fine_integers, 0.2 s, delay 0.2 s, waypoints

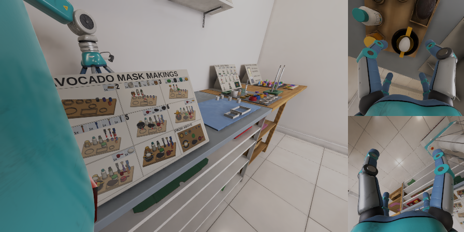R 412 -388 345, 0 0 -100, 1 100 0, 126, tips 0 -73 123, 72 0 123, 0 72 123, -72 0 123. L 223 656 199, 4 -4 -100, 95 -32 5, 99, tips 0 57 124, 55 0 124, 0 -56 124, -56 0 124. Base. Head 50 25. Camera 136 71 292, 58 69 -42, 76 -64 0
41176,-38793,34547,-87,-31374,-30,12610,0,-7260,12320,7239,0,12327,0,7240,12327,-7240,0,12327,22274,65604,19887,25115,17996,162,9949,0,5703,12388,5541,0,12398,0,-5586,12420,-5566,0,12429,0,0,0,8701,4366

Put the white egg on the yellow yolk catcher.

41243,-38814,34508,1,-31406,1,12610,0,-7253,12323,7235,0,12329,0,7235,12329,-7235,0,12329,22991,65523,21487,15616,26622,189,12601,0,7292,12276,7314,0,12290,0,-7228,12313,-7238,0,12333,-88,-2,5,8694,4366
